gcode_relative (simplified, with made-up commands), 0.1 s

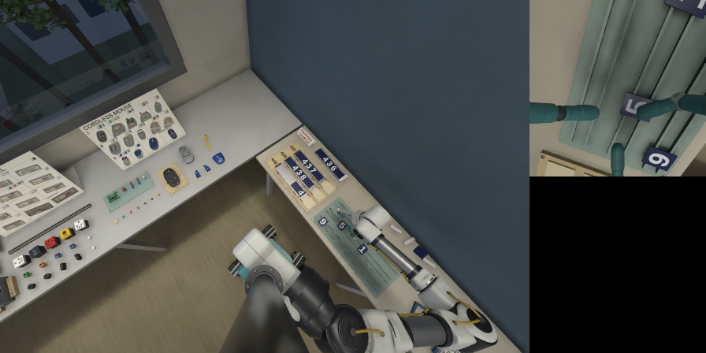R 446 -143 32, 8 11 -99, -94 34 -3, 46, tips 0 -29 168, 26 15 168, -26 15 168. Base. Camera 20 31 1145, 26 25 -93, 69 -72 0

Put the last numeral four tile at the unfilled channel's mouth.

G91 G1 X2.2 Y-27.5 Z0.4 A-0.2 B0.4 C-2.3 S46.3
